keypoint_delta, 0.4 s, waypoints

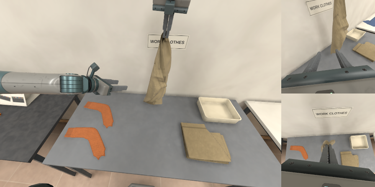R 123 174 581, 8 91 41, 96 5 -28, 3. L -114 409 478, 54 55 63, 76 0 -65, 64. Base. Head 6 45. Camera 1658, 0 71 71, 100 0 0

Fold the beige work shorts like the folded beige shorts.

R504495504489502498493508485 L513497493497499506493499502 B500500500
